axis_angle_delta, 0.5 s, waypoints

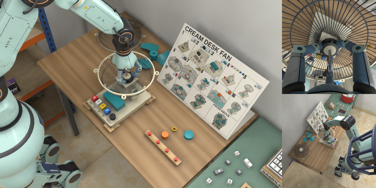R 433 -146 144, 2 -1 -100, -11 -99 1, 40, tips 0 -26 145, 29 13 146, -21 17 144. Base. Camera -75 -794 1168, 39 43 -81, 74 -67 0

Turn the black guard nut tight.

position: 0.0 0.1 0.3; rotation: 0.00 0.00 1.00 3.5; gripper: 6.7; thumb: 0.0 -1.6 0.1; index: 0.9 0.8 0.0; middle: -1.4 0.6 0.2
base: 0.0 0.0 0.0
